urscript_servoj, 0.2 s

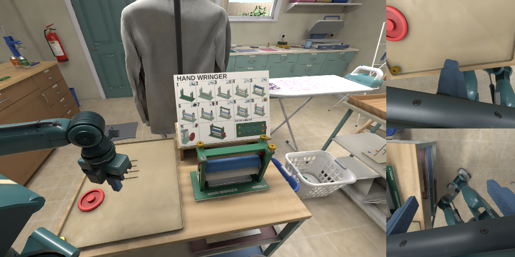R joints 123 71 -94 121 -66 107 -83, 337 -300 347, 0 0 -100, -69 -72 0, 110. L joints 83 93 -90 140 85 -85 -123, 273 334 159, 0 0 -100, 16 -99 0, 0. Torso joints 419. Base. Head 21 36. Camera 111 32 562, 75 29 -59, 36 -93 0
servoj([2.1427, 1.2402, -1.6406, 2.1074, -1.1573, 1.8741, -1.4514]) # right
rq_move(0) # right
servoj([1.4465, 1.6211, -1.5676, 2.4384, 1.4834, -1.4843, -2.1551]) # left
rq_move(255) # left
set_torso([0.419])
set_base([0.000, 0.000, 0.0000])
set_head([0.3728, 0.6367])

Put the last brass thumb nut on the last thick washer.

servoj([2.1411, 1.2411, -1.6418, 2.1098, -1.1602, 1.8722, -1.4511]) # right
servoj([1.4054, 1.8567, -1.6579, 2.4868, 1.4033, -1.3820, -2.2333]) # left
set_torso([0.421])
